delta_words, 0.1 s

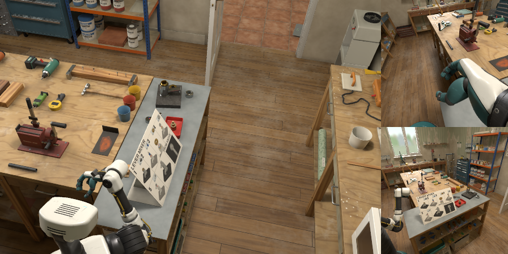R -448 1397 941, -47 77 -44, -68 1 74, 39, tips 15 20 124, 23 73 125, 6 74 125, -10 40 66, -21 39 60. Base. Camera 1607, 2 72 70, 100 -2 0

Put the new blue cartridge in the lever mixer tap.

R right 2 up 1 near 1 tipaway 0 open 1t500500500i500500500m500499500r500500500l501500500 B515514483
